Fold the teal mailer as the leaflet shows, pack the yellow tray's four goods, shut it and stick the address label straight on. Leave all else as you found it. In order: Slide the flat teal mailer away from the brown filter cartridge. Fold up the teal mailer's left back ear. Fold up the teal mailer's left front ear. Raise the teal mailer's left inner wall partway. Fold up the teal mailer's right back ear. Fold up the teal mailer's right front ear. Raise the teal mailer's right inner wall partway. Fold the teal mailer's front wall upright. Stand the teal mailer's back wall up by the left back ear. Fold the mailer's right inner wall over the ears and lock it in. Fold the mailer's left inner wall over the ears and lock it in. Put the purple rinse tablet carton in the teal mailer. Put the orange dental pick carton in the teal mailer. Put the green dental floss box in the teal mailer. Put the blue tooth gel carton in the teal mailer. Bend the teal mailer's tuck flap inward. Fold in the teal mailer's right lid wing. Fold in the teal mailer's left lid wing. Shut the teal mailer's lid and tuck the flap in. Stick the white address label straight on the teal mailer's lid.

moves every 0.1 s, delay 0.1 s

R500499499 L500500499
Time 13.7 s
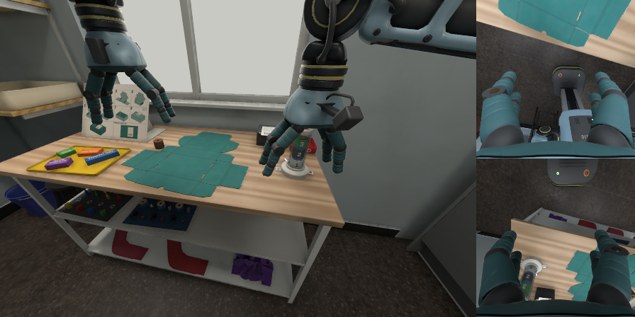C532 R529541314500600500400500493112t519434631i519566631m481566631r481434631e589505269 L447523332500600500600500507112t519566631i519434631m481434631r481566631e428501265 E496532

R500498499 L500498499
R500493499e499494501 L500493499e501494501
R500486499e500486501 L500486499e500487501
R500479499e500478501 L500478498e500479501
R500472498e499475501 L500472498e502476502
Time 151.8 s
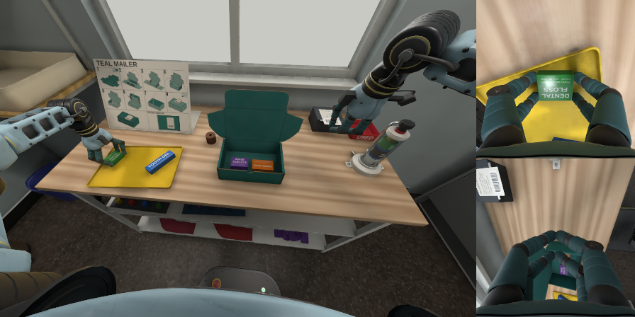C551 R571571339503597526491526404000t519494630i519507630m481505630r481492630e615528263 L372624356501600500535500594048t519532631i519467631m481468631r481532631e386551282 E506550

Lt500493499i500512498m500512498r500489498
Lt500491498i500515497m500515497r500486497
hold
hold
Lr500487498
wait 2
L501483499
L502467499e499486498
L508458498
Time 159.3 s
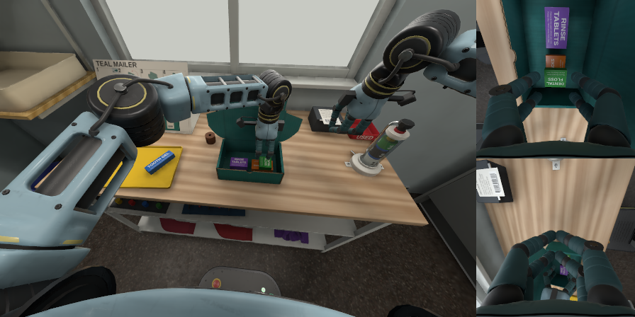C551 R571572339502597526491526404000t519494630i519507630m481505631r481492631e614528264 L517601346500600500505500600040t519529631i519472631m481472631r481528631e447537308 E506550

L434497502500491500500t500501500i500498500m500498500r500502500
L433498502500491500500e443492493
L433498502499491501500
L433499503499490501500
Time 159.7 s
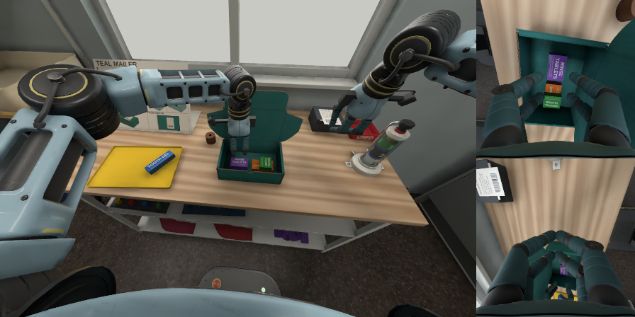C551 R571572339502597526491526404000t519494630i519507630m481505631r481492631e615528263 L495600347501600501494499600040t519529631i519473631m481473631r481528631e427534306 E506550

L435500503499489501500
L436501502499488500500
L439502502500487500500
L442503501500485501500
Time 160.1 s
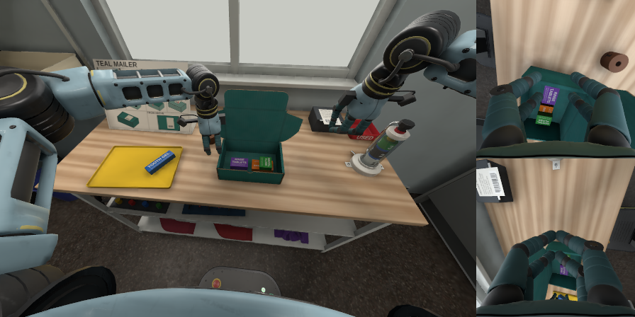C551 R571572339502597526491526404000t519494630i519507630m481505631r481492631e615529263 L473599349501600500481500598041t519529631i519472631m481472631r481529631e410534300 E506550

L445505501500483501500
L447506501499481501500
L449507501499480500500e475503482
L450508500500479500500
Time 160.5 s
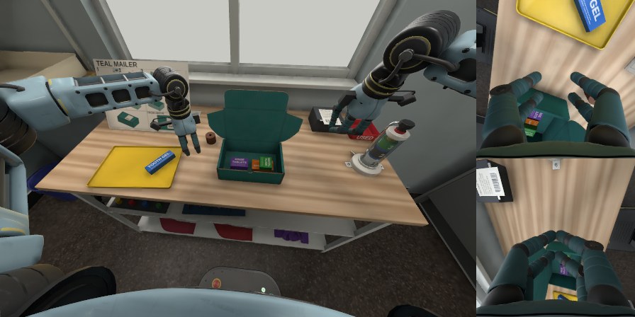C551 R571572339502597526491526404000t519494630i519507630m481505631r481492631e615529263 L454601349501600500461500592041t519529631i519472631m481472631r481529631e399536294 E506550

L451508500500478501500
L452508500500478501500
L453508501500478501500
L454509501500478500500
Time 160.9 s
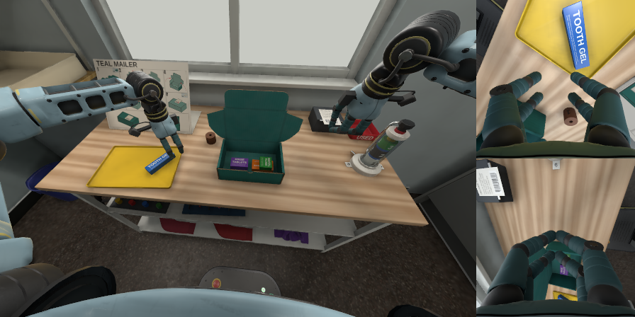C551 R571572339502597526491526404000t519494630i519507630m481505631r481492631e615529263 L437604350501600500439500579041t519529631i519472631m481472631r481529631e392538287 E506550

L459508500500480500500
L465508500500483501500
L477506499500489501500
L489505499
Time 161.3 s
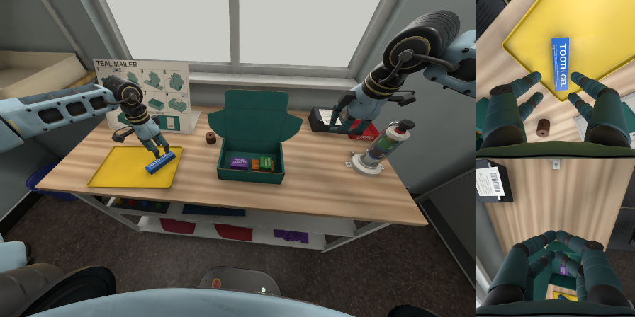C551 R571572339503597526491526404000t519494630i519507630m481505631r481492631e615529264 L423607350501600500422500563041t519529631i519472631m481472631r481529631e387541282 E506550

hold
hold
hold
hold
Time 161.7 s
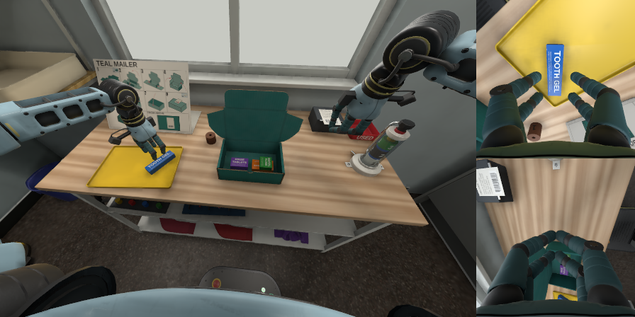C551 R571572339503597526491526404000t519494630i519507630m481505631r481492631e615529264 L421608350500600500420500561041t519529631i519472631m481472631r481529631e387541282 E506550

hold
hold
L501499499
hold
hold
L501500499
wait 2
L500513498
L500526497
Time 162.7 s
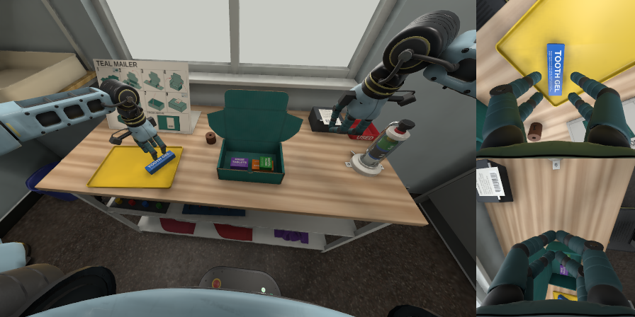C551 R571572339503597526491526404000t519494630i519507630m481505631r481492631e615529264 L422610350500600500420500561041t519529631i519472631m481472631r481529631e387541283 E506550

L499532497500501500500
L500529498
L500525499
L500522499
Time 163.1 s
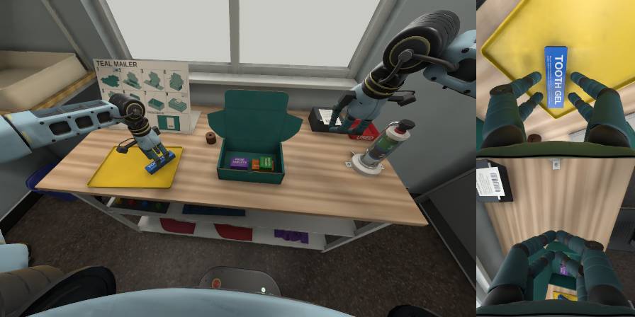C551 R571572339503597526491526404000t519494630i519507630m481505631r481492631e615529263 L422620350500600500421500561041t519529631i519472631m481472631r481529631e388544284 E506550

L500515498
Le502498502
hold
hold
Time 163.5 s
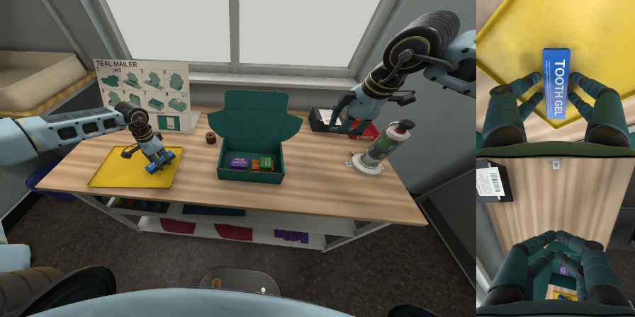C551 R571572339503597526491526404000t519494630i519507630m481505631r481492631e615529263 L421624349500600500421500561041t519529631i519472631m481472631r481529631e388545284 E506550

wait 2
Lt500495500i500504500m500504500r500496500
hold
Lm500504500r500496500
Lt500495500i500504500m500504500r500496500
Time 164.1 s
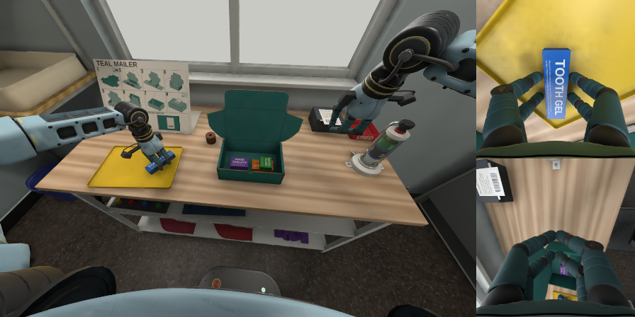C551 R571572339503597526491526404000t519494630i519507630m481505631r481492631e615529263 L421624350500600500421500561035t519525631i519474631m481474631r481526631e388545284 E506550

Lt500495500i500504500m500504500r500496500
Lm500504500r500496500
Lt500499500i500500501m500500501r500501500
Lt500497499i500505499m500505499r500496499
